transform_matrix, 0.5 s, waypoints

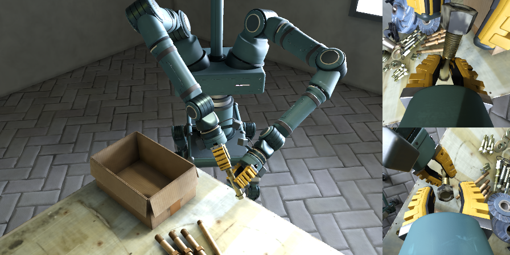R 637 -27 188, 33 38 -86, 94 -8 32, 46. L 659 6 121, 59 -69 -41, -79 -40 -47, 16. Camera 1517 -141 933, -82 1 -57, 3 100 -3
right matrix: -0.050 0.944 0.327 0.637 0.921 -0.083 0.381 -0.027 0.387 0.320 -0.865 0.188; gripper: 0.046
left matrix: -0.161 -0.788 0.595 0.659 -0.598 -0.401 -0.693 0.006 0.785 -0.467 -0.407 0.121; gripper: 0.016

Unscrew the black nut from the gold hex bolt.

right matrix: -0.058 0.945 0.323 0.637 0.920 -0.075 0.384 -0.027 0.387 0.319 -0.865 0.188; gripper: 0.025
left matrix: -0.161 -0.787 0.595 0.658 -0.597 -0.402 -0.694 0.006 0.786 -0.467 -0.406 0.122; gripper: 0.007
